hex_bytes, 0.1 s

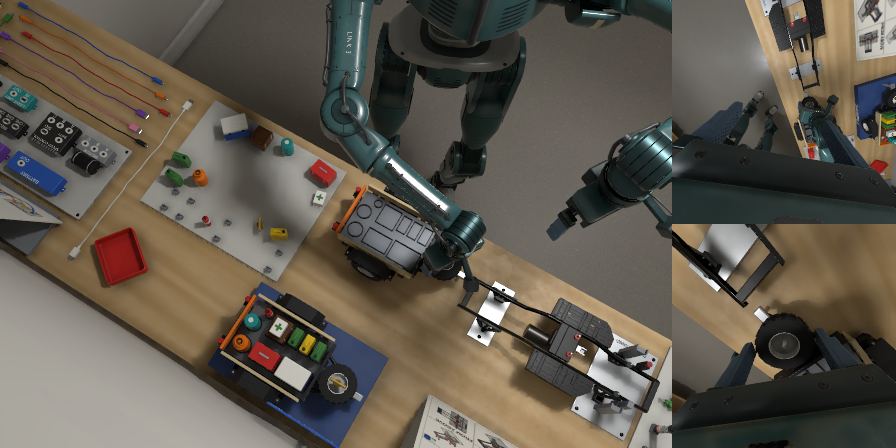R 229 1241 333, 1 100 0, -88 1 -48, 83. L 394 903 316, 0 100 0, -89 0 -46, 110. Base. Camera 2172, 0 95 32, 100 0 0

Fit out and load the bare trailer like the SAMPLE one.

78C87D7627FC7FF81B9B1800800800800800800000800800800
